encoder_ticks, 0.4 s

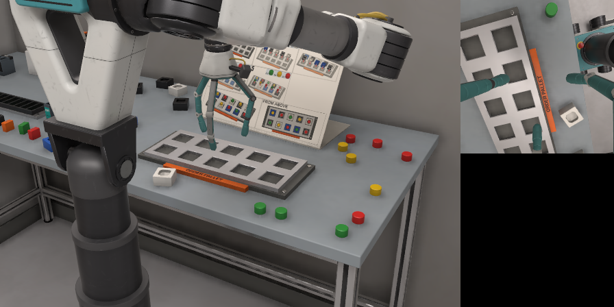R joints 65 33 -77 115 -110 97 124, 372 -37 128, 0 0 -100, -70 72 0, 100, tips 0 -55 200, 49 28 200, -49 28 200. Torso joints 454. Base. Camera -638 -655 675, 77 45 -45, 50 -87 -2
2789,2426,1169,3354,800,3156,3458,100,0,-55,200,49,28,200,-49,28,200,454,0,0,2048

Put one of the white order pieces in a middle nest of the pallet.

2762,2329,1133,3331,749,3155,3506,60,0,-32,198,24,14,197,-24,14,197,454,0,0,2048
